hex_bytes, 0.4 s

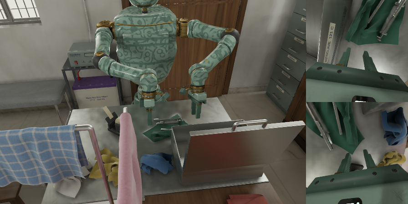R -38 678 771, -1 96 -28, 5 -28 -96, 39. L 193 679 814, -2 96 -27, -26 26 93, 39. Base. Camera 769, -2 59 81, 100 3 0

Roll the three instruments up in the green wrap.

7C07AD7698D17C5801A6483799C715713750533A64800800800
